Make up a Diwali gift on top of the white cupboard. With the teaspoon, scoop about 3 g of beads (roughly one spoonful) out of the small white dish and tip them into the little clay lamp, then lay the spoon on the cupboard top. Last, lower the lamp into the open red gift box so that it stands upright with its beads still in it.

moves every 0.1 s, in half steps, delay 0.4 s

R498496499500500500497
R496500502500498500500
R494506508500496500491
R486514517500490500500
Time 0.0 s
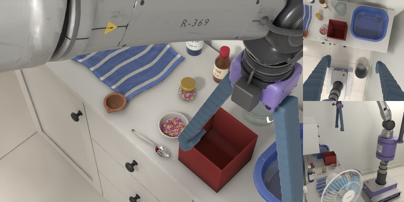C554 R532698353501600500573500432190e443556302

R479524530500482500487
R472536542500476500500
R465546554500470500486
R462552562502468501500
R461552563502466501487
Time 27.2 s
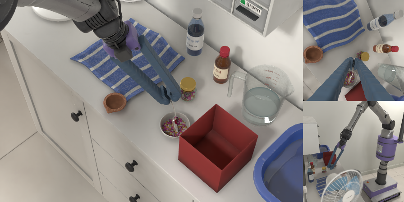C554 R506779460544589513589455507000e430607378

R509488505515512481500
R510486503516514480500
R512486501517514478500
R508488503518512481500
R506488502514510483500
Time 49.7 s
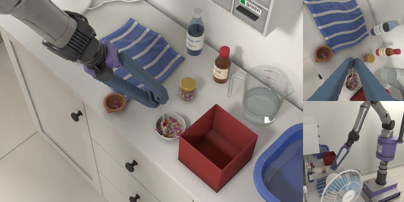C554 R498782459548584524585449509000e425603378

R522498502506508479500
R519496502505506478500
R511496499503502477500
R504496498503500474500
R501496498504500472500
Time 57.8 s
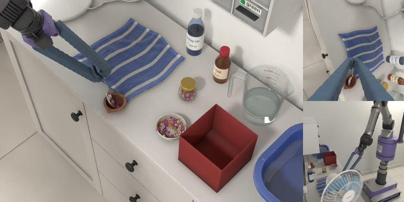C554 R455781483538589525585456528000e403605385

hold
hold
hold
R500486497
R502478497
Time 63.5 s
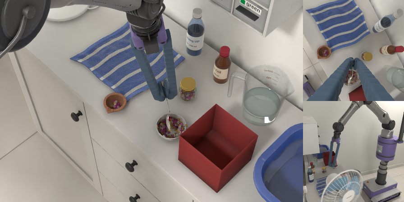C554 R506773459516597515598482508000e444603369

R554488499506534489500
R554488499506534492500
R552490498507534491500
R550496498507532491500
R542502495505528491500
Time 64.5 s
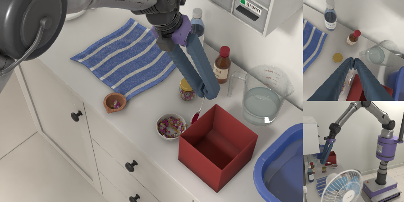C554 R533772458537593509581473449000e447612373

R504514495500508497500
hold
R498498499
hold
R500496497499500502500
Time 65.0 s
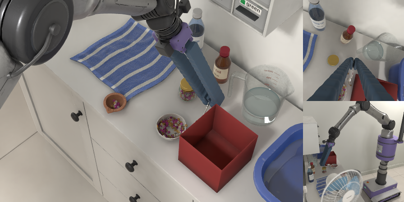C554 R536779456540591503573470439000e447619377

hold
hold
R498496499
hold
hold
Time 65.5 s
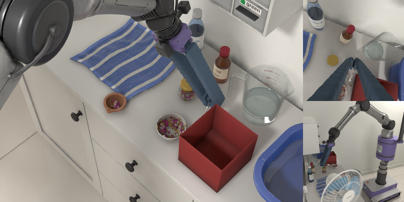C554 R536779456540591503573470439000e448620377

hold
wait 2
R500500497500502500500
R500506497498504499500
R500508497495504496500
R500508497494506495500
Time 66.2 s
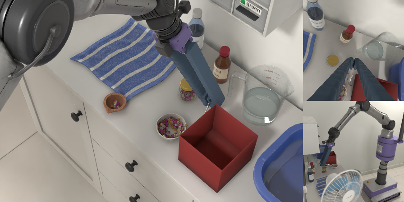C554 R536780456540591503573469439000e448620377

R501504496491508493500
R504504495487508490500
R508502496486510486500
R509502495485510483500
R509500495484510482500
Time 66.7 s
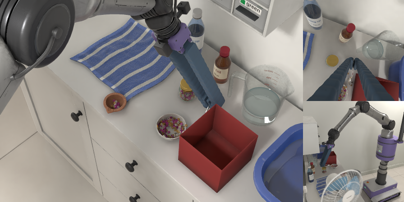C554 R536782455542591497570466437000e446627381

R509500495484512482500
R508500493485510483500
R508500493485510483500
R507498495488508486500
R504500495490504490500
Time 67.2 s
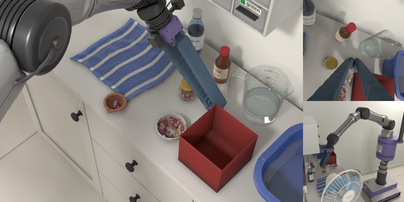C554 R538783454551584480559449437000e442646391

R505498494495502493500
R506498492
R506496492
R506496492
hold
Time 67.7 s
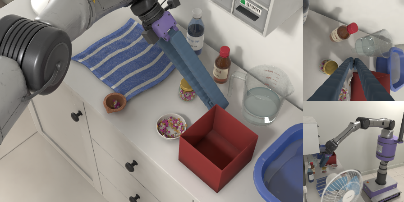C554 R540784453557575466549436440000e439665396

hold
hold
hold
hold
hold
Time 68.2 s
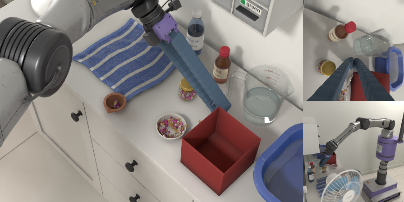C554 R542784452557575466548436440000e440664396

hold
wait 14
R500496497
R502494497
R502492497
R500492497
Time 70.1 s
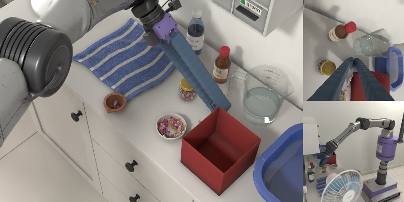C554 R542784452557575466548436440000e439664396

R500494497
R501496496
R501498496
R500500497
R501502498
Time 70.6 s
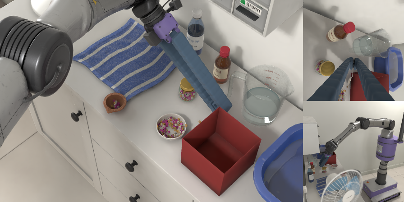C554 R542783451557575466548436440000e440663395

R502502497
hold
hold
R498498499
hold
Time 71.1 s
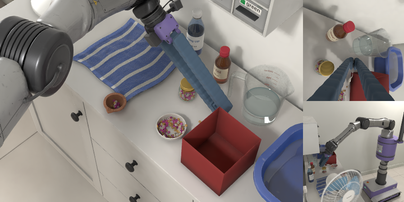C554 R543784451557575466548436440000e440664395

hold
hold
hold
hold
hold
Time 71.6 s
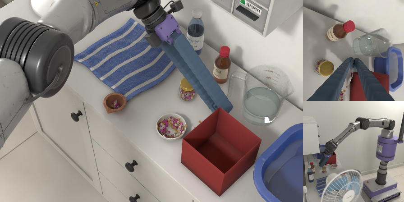C554 R543784450557575466548436440000e440664395

hold
hold
hold
hold
hold
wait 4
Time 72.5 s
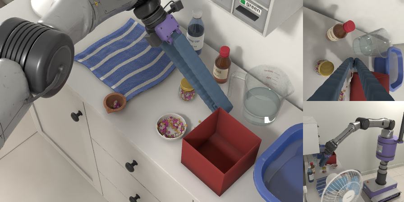C554 R543784450557575466548436440000e440664395

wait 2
R501498498
R502498497
R502498497
R502496497
R500494497499500494500
R498492499496498492500
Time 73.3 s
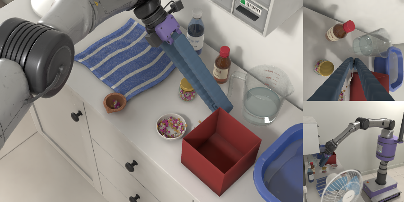C554 R543784450557575466548436440000e440664395

R496490502496496489500
R495486503494498488500
R495482503494498488500
R495482503494496488500
R495480503496496492500
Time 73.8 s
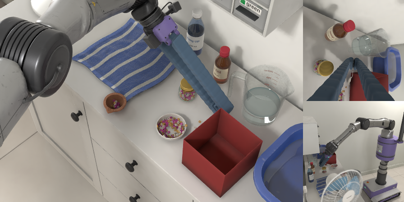C554 R543784450561571465546433442000e438664396

R495480503498496496500
R495482503
R492484504
R493488502500502500500
hold
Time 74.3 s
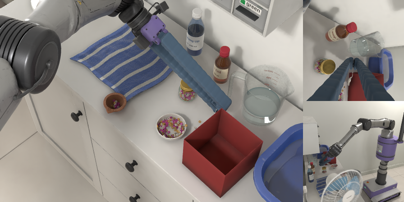C554 R542780451568564465541427446000e434664398

hold
hold
hold
hold
R498496499502498501500
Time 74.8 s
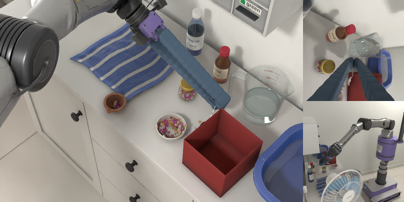C554 R541778452568564464541427446000e433664398

R497496500503496505500
R498496503509496512500
R496498505512494517500
R496498505515492522500
R493496505520490526500
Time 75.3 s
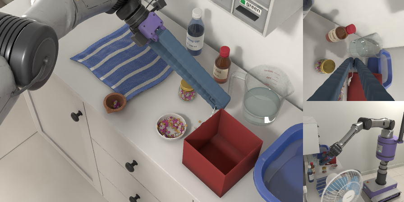C554 R541778452568565466543427446000e433661398

R491496508522490530500
R491496508524490531500
R493498509522488533500
R493500509521488532500
R489502514521488529500
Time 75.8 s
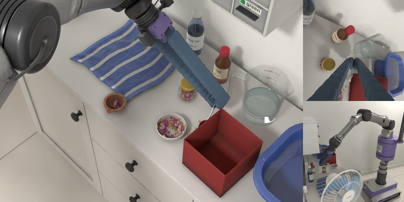C554 R540778455556581482559445441000e440638389

R488504519519488528500
R488502516517488524500
R490504515515490520500
R494508508510494513500
R496510502504496508500
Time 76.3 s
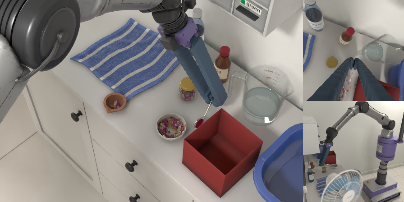C554 R537779458534594504576474441000e451623377

R502508494
R506504487
R506500482
R509500479501500498500
R509500479
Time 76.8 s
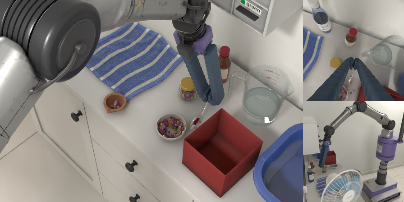C554 R536782460523596512582487444000e457623373

R509500479
R509500479
R510500477
R509500479
R508500483
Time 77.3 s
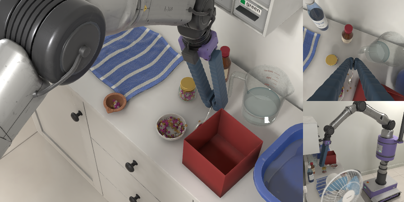C554 R539782455523597512582487444000e459621370

R507500488
R506500489
hold
hold
hold
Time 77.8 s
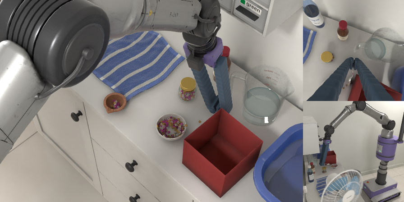C554 R541782451523597512582487444000e461619368

hold
hold
hold
R502498497
R504498495
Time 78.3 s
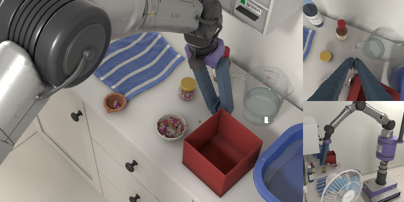C554 R542782450523597512582487444000e461619368

R505498494
R504498495
R502498497
R502496497
R502494497
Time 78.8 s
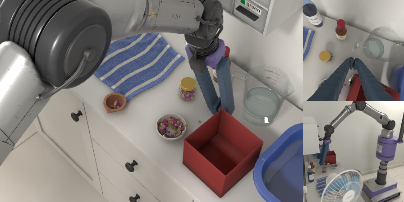C554 R542782449524596512582487444000e462619367

R501492496
hold
R501494498
R501496498
R501500498
